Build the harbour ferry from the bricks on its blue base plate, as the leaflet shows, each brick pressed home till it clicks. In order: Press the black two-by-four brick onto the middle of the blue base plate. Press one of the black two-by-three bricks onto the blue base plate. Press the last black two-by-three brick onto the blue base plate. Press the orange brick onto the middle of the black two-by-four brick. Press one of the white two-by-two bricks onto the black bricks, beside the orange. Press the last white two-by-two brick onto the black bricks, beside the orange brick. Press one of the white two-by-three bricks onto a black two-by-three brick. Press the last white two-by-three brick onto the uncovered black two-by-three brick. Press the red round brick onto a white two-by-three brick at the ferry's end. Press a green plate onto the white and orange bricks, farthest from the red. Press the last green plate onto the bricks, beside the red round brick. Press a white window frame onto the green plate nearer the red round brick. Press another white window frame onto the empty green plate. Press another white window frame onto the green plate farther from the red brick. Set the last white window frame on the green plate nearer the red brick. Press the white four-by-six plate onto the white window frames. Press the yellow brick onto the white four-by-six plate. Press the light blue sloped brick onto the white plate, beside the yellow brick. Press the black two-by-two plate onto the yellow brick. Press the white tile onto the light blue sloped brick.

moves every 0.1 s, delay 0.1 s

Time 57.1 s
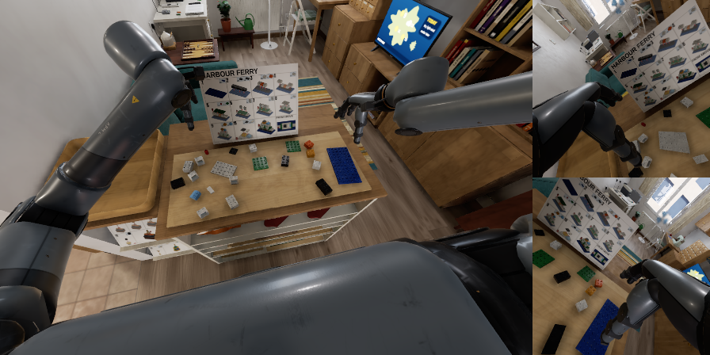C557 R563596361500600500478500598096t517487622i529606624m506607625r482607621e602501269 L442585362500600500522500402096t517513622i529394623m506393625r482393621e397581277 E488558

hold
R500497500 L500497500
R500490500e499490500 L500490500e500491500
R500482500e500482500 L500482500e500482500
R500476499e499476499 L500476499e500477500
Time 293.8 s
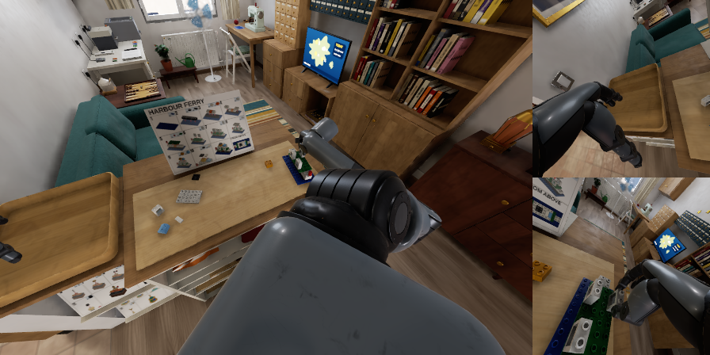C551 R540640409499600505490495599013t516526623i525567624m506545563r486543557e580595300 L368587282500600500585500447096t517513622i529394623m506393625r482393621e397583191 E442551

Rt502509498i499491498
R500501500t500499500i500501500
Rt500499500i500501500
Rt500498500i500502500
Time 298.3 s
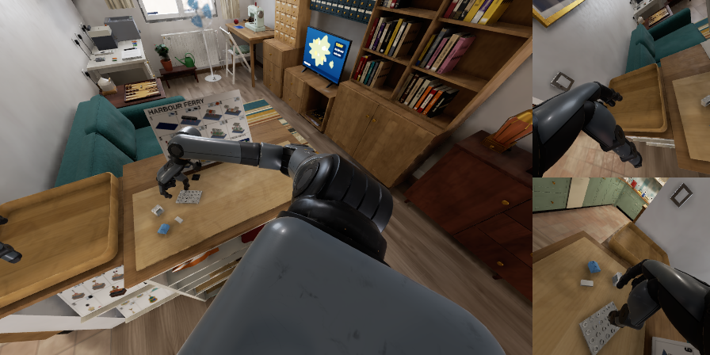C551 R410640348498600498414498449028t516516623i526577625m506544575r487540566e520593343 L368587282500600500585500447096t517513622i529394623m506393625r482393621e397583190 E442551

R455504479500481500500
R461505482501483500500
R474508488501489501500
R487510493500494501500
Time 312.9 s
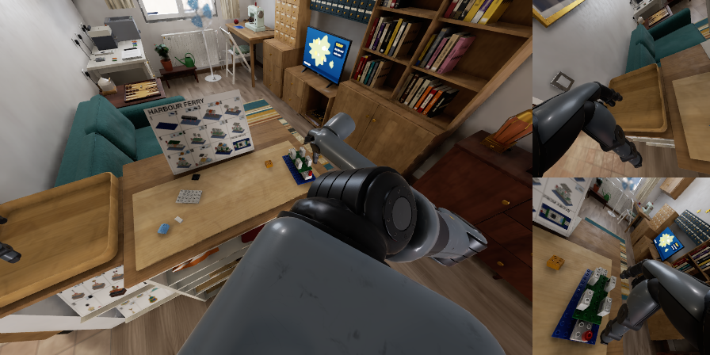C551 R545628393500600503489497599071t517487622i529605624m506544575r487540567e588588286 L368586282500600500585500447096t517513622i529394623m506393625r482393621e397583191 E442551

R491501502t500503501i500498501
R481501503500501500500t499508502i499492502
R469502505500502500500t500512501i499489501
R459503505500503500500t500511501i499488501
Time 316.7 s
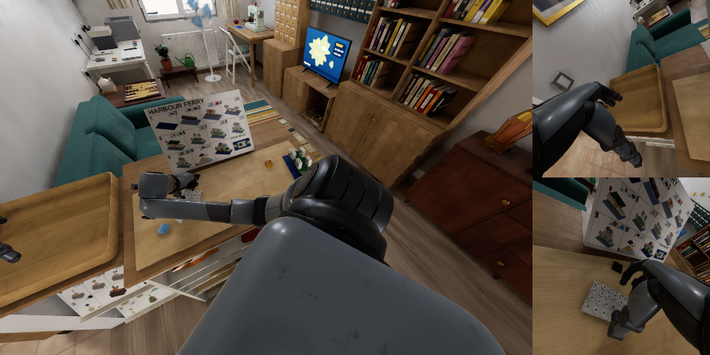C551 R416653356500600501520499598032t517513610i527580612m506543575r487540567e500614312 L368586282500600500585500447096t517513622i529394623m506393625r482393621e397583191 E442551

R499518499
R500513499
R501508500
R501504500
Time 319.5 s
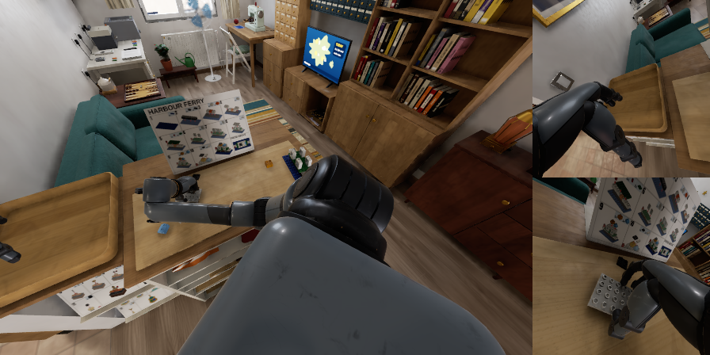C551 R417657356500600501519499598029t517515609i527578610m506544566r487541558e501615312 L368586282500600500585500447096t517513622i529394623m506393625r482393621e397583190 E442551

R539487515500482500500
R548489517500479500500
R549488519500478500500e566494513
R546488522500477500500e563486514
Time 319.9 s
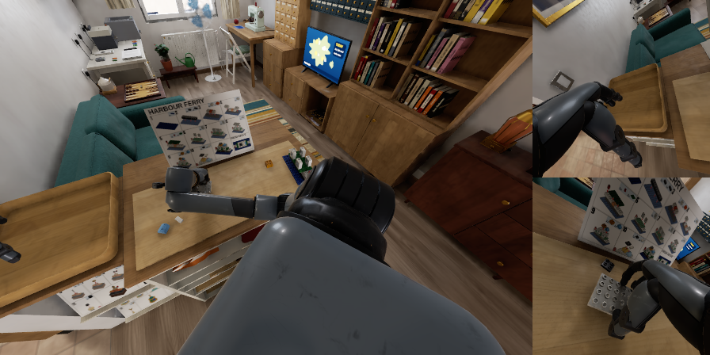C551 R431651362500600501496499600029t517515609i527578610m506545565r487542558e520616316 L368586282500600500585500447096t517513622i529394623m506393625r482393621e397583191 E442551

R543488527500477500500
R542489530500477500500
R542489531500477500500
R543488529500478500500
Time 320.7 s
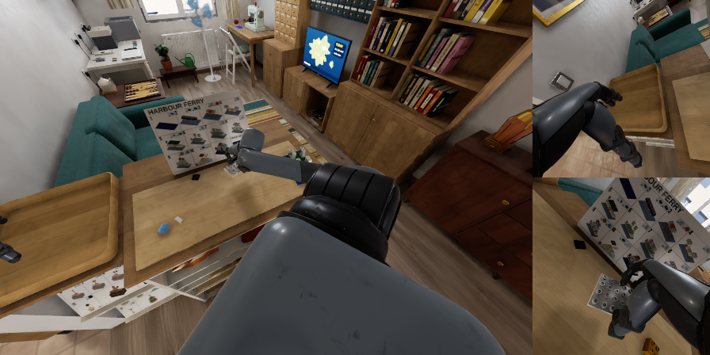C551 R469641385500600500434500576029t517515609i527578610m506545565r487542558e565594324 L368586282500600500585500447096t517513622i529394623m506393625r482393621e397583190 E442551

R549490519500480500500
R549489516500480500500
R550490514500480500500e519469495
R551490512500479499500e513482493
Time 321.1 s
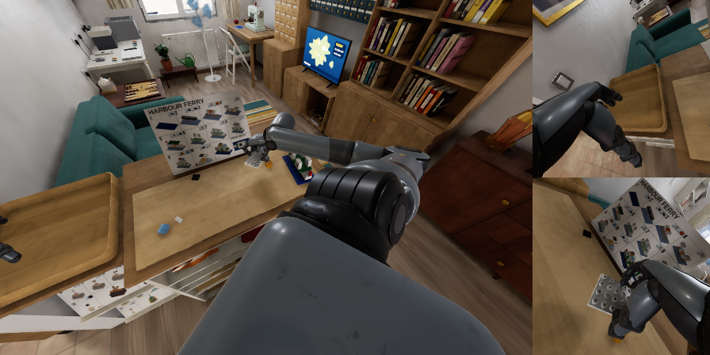C551 R490637393499600501415499552029t517515609i527578610m506545565r487542558e579576324 L368587282500600500585500447096t517513622i529394623m506393625r482393621e397583190 E442551

R551490509499478499500
R551490506499478499500
R552492503499478500500
R552495501499477500500
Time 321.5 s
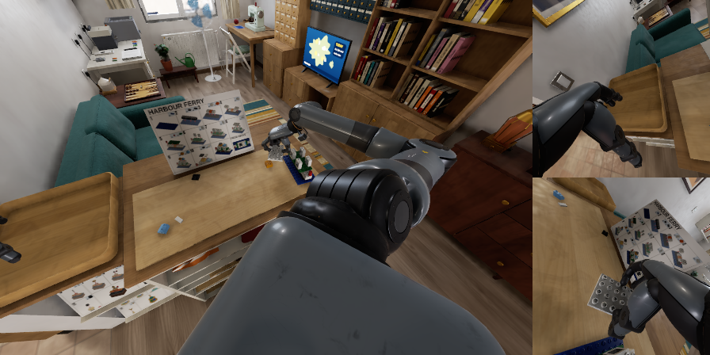C551 R511632398500600501403499523029t517515609i527578610m506545565r487542558e583571320 L368586282500600500585500447096t517513622i529394623m506393625r482393621e397583190 E442551

R551499501499477499500
R542503503499480499500
R530506505498485499500
R517510504498492499500
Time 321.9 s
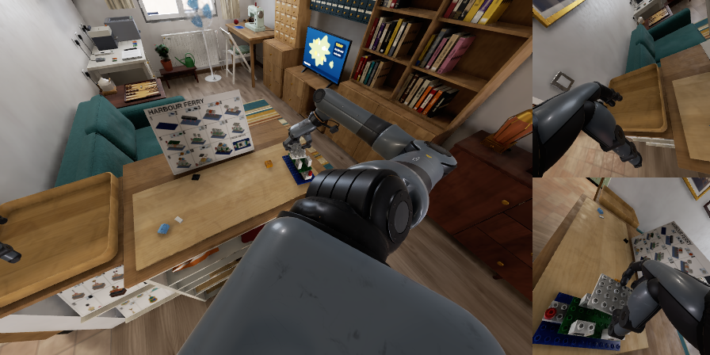C551 R532631399498600502400499492029t517515609i527578610m506545565r487542558e582572321 L368586282500600500585500447096t517513622i529394623m506393625r482393621e397583191 E442551

R507511501499497499500
R502507499
hold
hold
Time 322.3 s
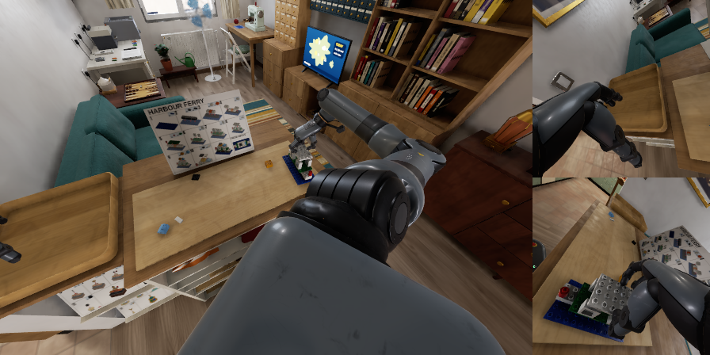C551 R536634400499600500401499484029t517515609i527578610m506545565r487542558e581573323 L368587282500600500585500447096t517513622i529394623m506393625r482393621e397583190 E442551

hold
R500501500
hold
hold
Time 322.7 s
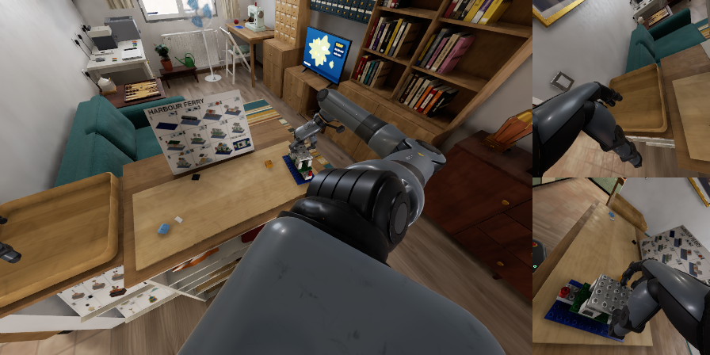C551 R536634400499600500401499484029t517515609i527578610m506545565r487542558e580573323 L368586282500600500585500447096t517513622i529394623m506393625r482393621e397583190 E442551

hold
R500503501499499499500
R501506502499498498500
R500506501
R500505499
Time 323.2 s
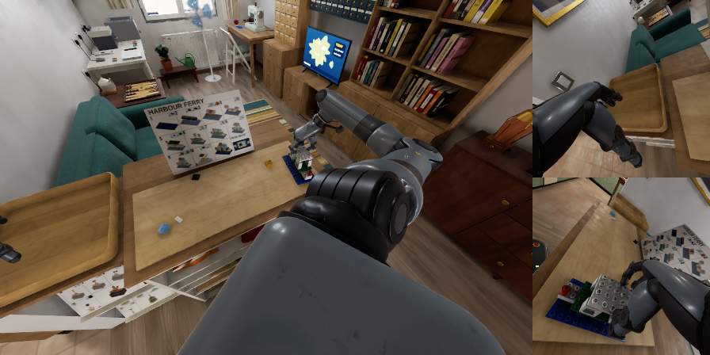C551 R537636401501600499401501483029t517515609i527578610m506545565r487542558e579574324 L368586282500600500585500447096t517513622i529394623m506393625r482393621e397583191 E442551

R500503498
R500502497
R501502497
R502501499
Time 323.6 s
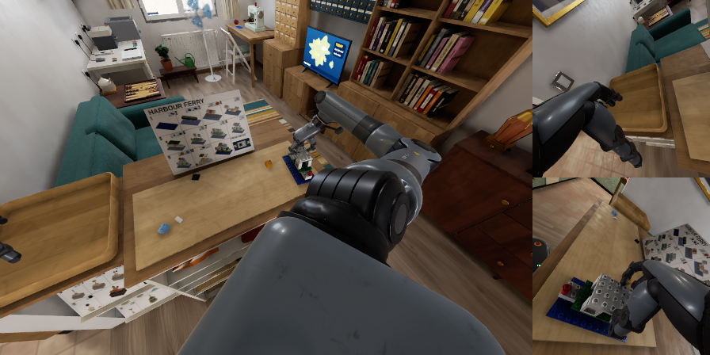C551 R536637400501600499402501482030t517515609i527578610m506545565r487542558e579574324 L368586282500600500585500447096t517513622i529394623m506393625r482393621e397583191 E442551

R503501500
R502501501
R501501502
R499501502
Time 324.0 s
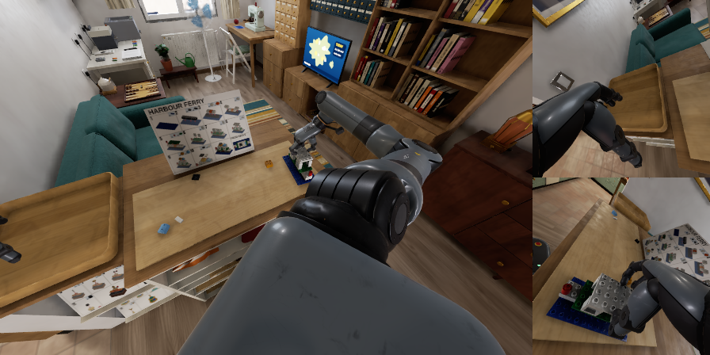C551 R537637400501600499402501483029t517515609i527578610m506545565r487542558e580574324 L368587282500600500585500447096t517513622i529394623m506393625r482393621e397583191 E442551

R499501501
R500501499
hold
hold
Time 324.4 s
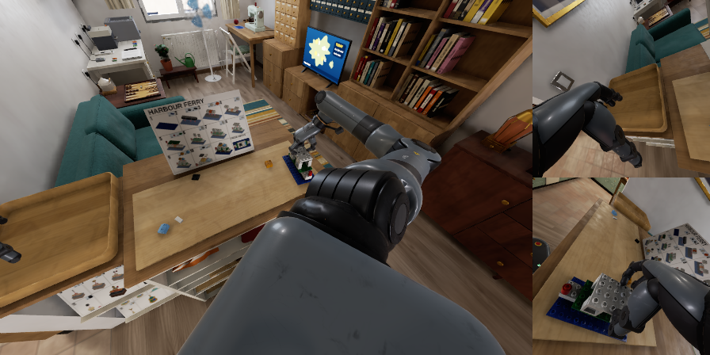C551 R537637400501600499402501482029t517515609i527578610m506545565r487542558e579574324 L368586282500600500585500447096t517513622i529394623m506393625r482393621e397583191 E442551

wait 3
R500504499
R500508499500500499500e500498501
R500511499
R501515500500500498500
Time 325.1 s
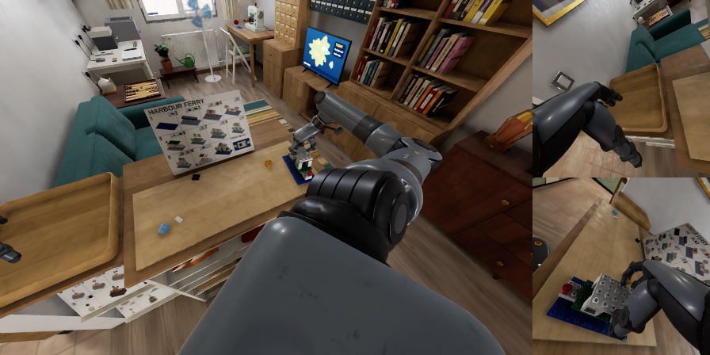C551 R537637401502600500402502483030t517515608i527578609m506545565r487542558e579574325 L368586282500600500585500447096t517513622i529394623m506393625r482393621e397583191 E442551

R501518500
R501520499
hold
R500503504499500500500
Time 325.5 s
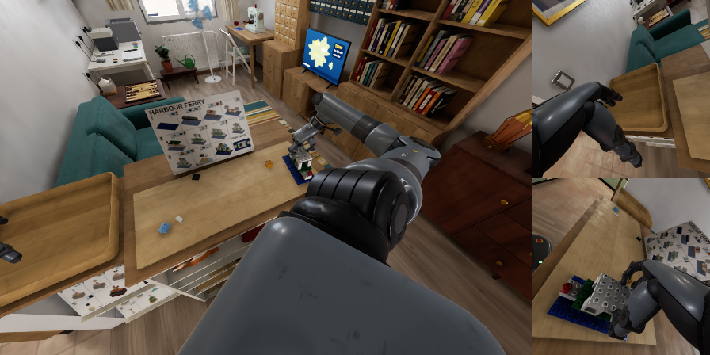C550 R537638402504600501402504483030t517515608i527578608m506545565r487542558e579573327 L368587282500600500585500447096t517513622i529394623m506393625r482393621e397583192 E442551

hold
hold
hold
hold
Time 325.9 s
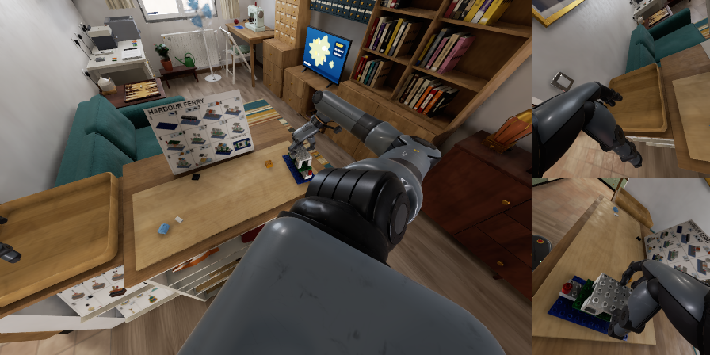C551 R536637401505600500402505482030t518515608i527578609m506545565r487542558e579573325 L368586282500600500585500447096t517513622i529394623m506393625r482393621e397583191 E442551

R501503500
R501502500
R501501500
L501500501
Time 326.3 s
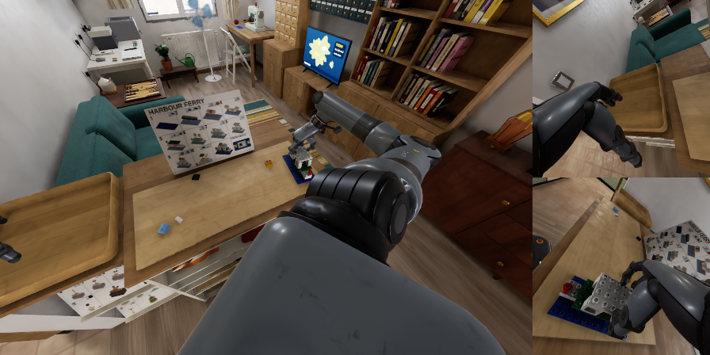C551 R537637401504600500402504483029t518515609i527578609m506545565r487542558e579573325 L368586282500600500585500447096t517513622i529394623m506393625r482393621e397583191 E442551

R501502500500501500500
R500503500
R499504500500502500500
R499505500500503500500
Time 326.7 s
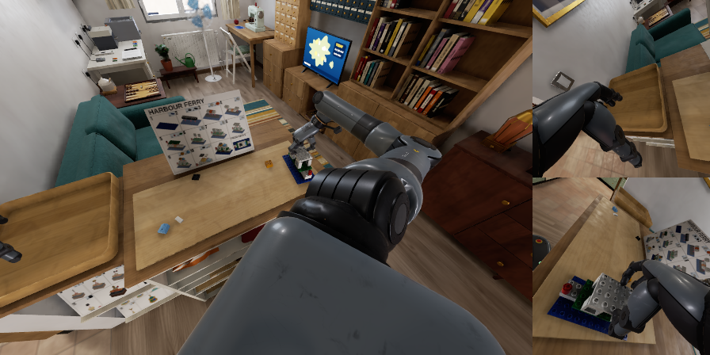C551 R537637402504600500401504484029t517515609i527578609m506545565r487542558e579573325 L368586282500600500585500447096t517513622i529394623m506393625r482393621e397583191 E442551

R499505500
R499505500 L499501501
hold
hold
R499505500
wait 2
R498505500500501500500
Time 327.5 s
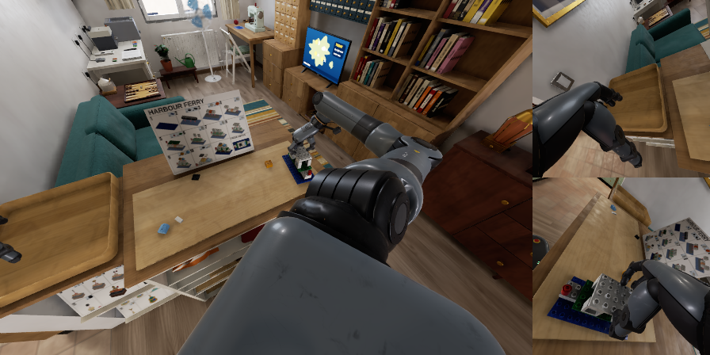C551 R536637402505600500401505485030t516515608i527578609m506545565r487542558e579573325 L368587282500600500585500447096t517513622i529394623m506393625r482393621e397583191 E442551

R498506499500503500500
R498506499
R498506499500503500500
hold
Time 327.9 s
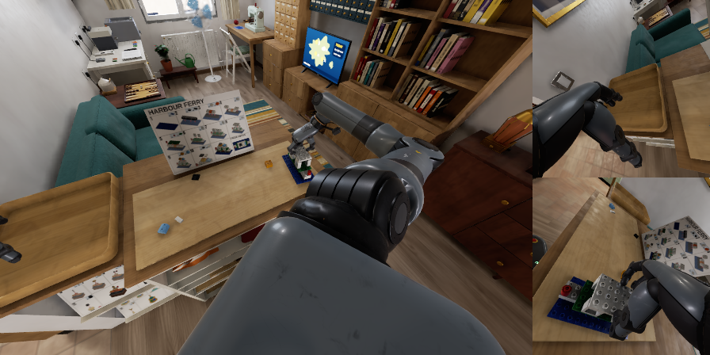C551 R536637401505600500401505488030t516515608i527577609m506545565r487542558e580573325 L368586282500600500585500447096t517513622i529394623m506393625r482393621e397583191 E442551

hold
hold
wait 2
R500508501500498501500
R501509501499496501500
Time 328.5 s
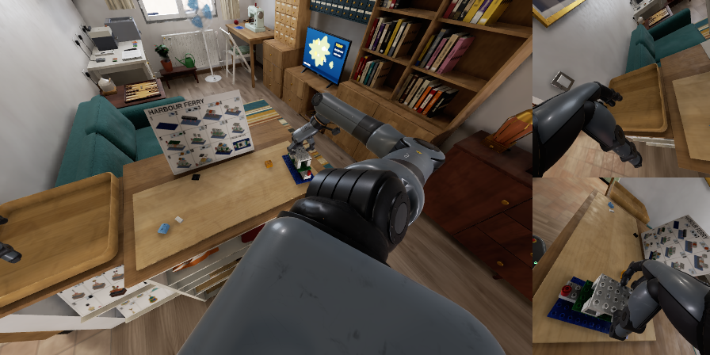C551 R536637401505600501401505488030t516514608i527577609m506545565r487542558e580573324 L368586282500600500585500447096t517513622i529394623m506393625r482393621e397583191 E442551

R502511501499495501500
R503513501499495501500
R504513501500495500500
R506513501500495500500
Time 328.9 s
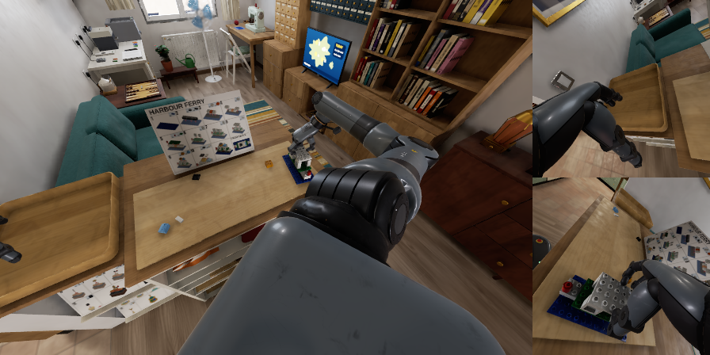C550 R536638402504600501402504482030t519515608i527579608m506545565r487542558e579573327 L368587282500600500585500447096t517513622i529394623m506393625r482393621e397583192 E442551

L501500504
R505513500499498500500
hold
L502500504
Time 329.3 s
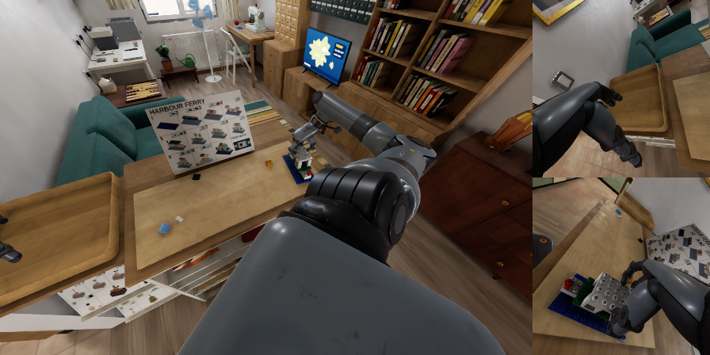C550 R537638403504600501402504479030t520515608i527579608m506545565r487542558e578573328 L368587282500600500585500447096t517513622i529394623m506393625r482393621e397583192 E442551

hold
hold
hold
R504509500500500499500
R503505499500501499500
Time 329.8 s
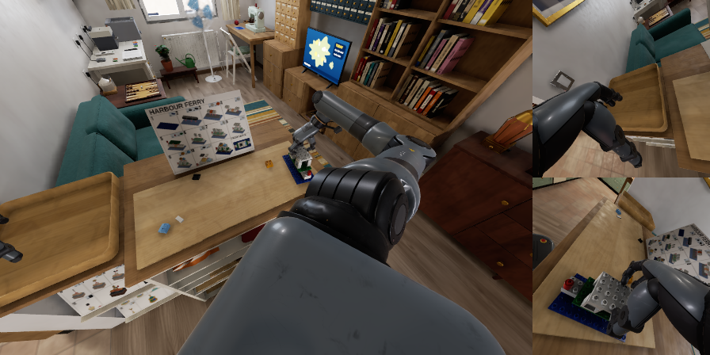C550 R537638402504600501402504479030t520515608i527579608m506545565r487542558e578573328 L368587283500600500585500447096t517513622i529394623m506393625r482393621e397583192 E442551

R503504499500501499500
R502503499500501499500 L501499501
R501503499500503499500
R499503499500505500500
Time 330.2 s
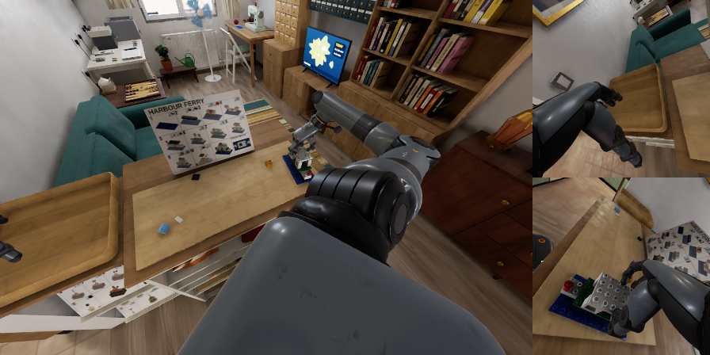C551 R537637401505600500402505482029t518516609i527579609m506545565r487542558e579573326 L368586282500600500585500447096t517513622i529394623m506393625r482393621e397583191 E442551

R498504499501505500500 L500500500
R498504499500504500500e503498497
R499504499500502500500
hold
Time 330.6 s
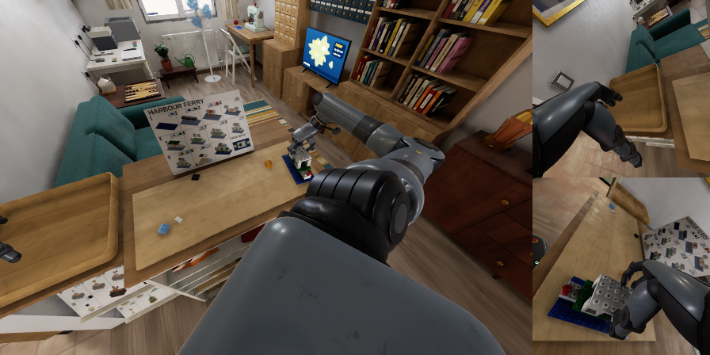C551 R536637401505600500401505488030t516515608i527578609m506545565r487542558e580573324 L368586282500600500585500447096t517513622i529394623m506393625r482393621e397583191 E442551

hold
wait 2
R499506500
R499508500500501500500
R499510500
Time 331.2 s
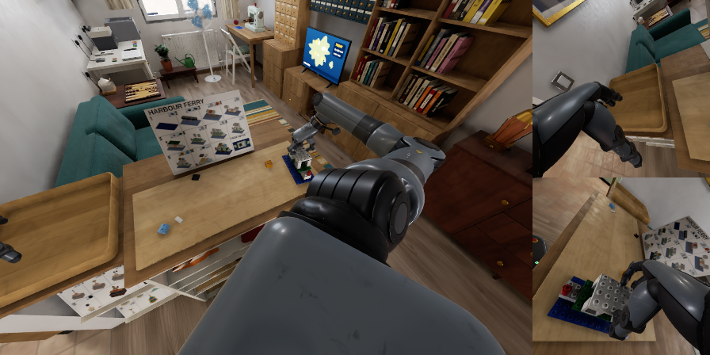C551 R536638401505600501401505488030t516514608i527577609m506545565r487542558e580573324 L368586282500600500585500447096t517513622i529394623m506393625r482393621e397583191 E442551

R498512500499501500500
hold
hold
R500512501
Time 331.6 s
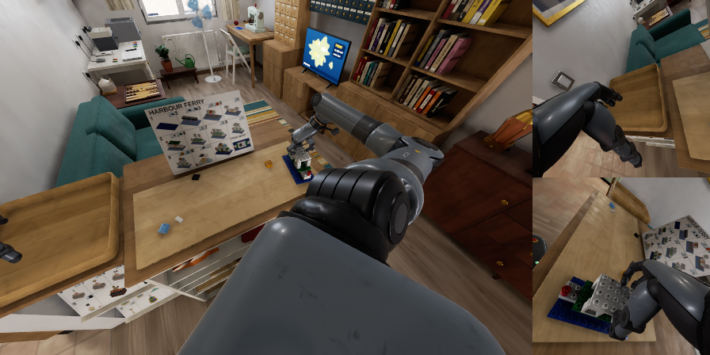C550 R535638402506600501401506488030t516514608i527577608m506545565r487542558e580573325 L368587282500600500585500447096t517513622i529394623m506393625r482393621e397583192 E442551

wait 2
R501512501499499502500
R503512502499496502500
R504512502499495502500
R505511502500495501500
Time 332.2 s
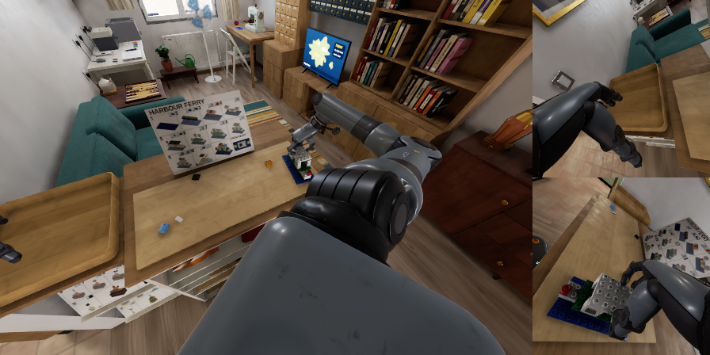C550 R536638402505600500401505485030t517515608i527578608m506545565r487542558e579573326 L368587282500600500585500447096t517513622i529394623m506393625r482393621e397583192 E442551

R505511501500496501500
L501500504
R504511501 L502500504
hold
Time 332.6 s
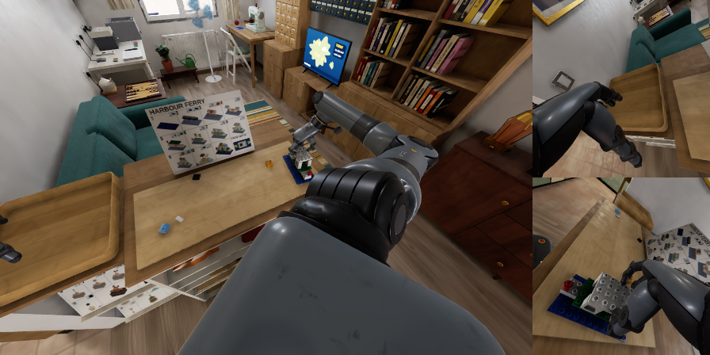C550 R537638402504600501402504480030t519515608i527579609m506545565r487542558e578573327 L368587282500600500585500447096t517513622i529394623m506393625r482393621e397583192 E442551

hold
hold
R503508500500500498500
R502505500501501496500
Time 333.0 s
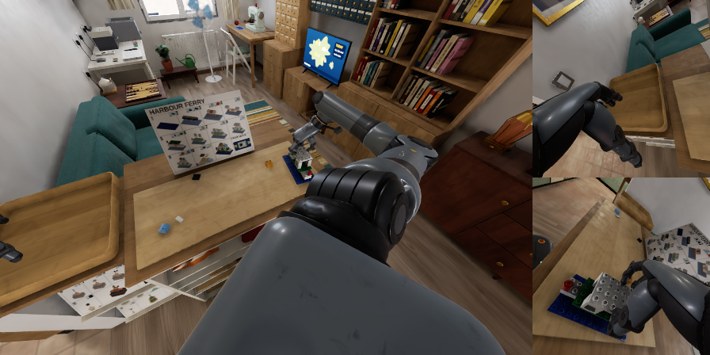C550 R537638402504600501402504480030t519516608i527579609m506545565r487542558e578573327 L368587282500600500585500447096t517513622i529394623m506393625r482393621e397583192 E442551

R502504500501501496500
R501504500501501497500
R501504499501502497500
R500504499501504498500 L500500501
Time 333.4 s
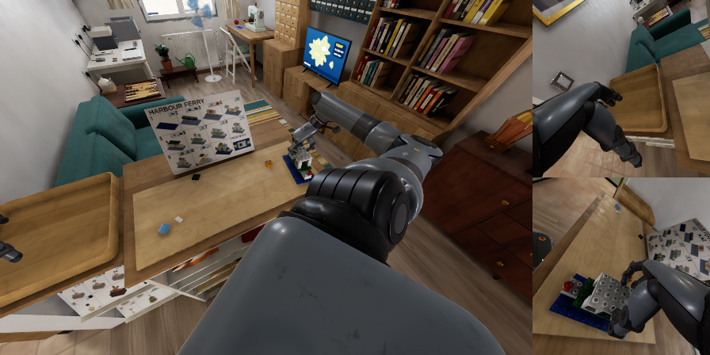C551 R537637401508600502402508482029t518515609i527578608m506545565r487542558e579572326 L368587282500600500585500447096t517513622i529394623m506393625r482393621e397583191 E442551

R500505499500505499500
R499505499500505499500 L500500500
hold
hold
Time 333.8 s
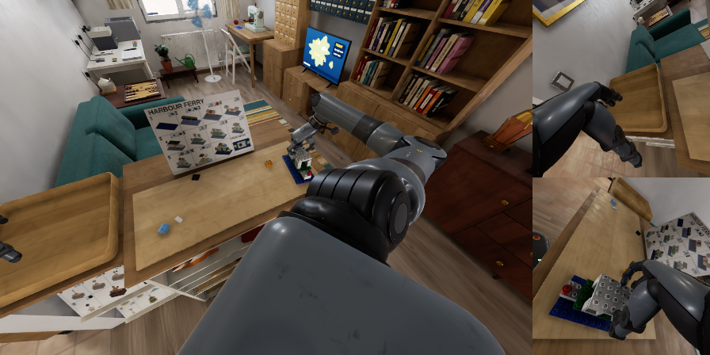C551 R536638401509600501401509489030t516514609i527577608m506545565r487542558e580572324 L368587282500600500585500447096t517513622i529394623m506393625r482393621e397583191 E442551

hold
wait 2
R500506500501501499500t502507499i500495500
R500507500501502498500t502510498i499492499
R500508501501504498500m500500499
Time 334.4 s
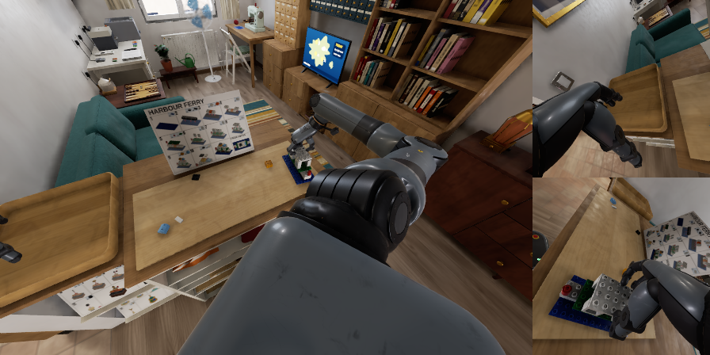C551 R536638401510599502401510489030t515514609i527577608m506545565r487542558e581572324 L368587282500600500585500447096t517513622i529394623m506393625r482393621e397583191 E442551

R500508501500506498500t503511498r500501499
hold
hold
R500508502
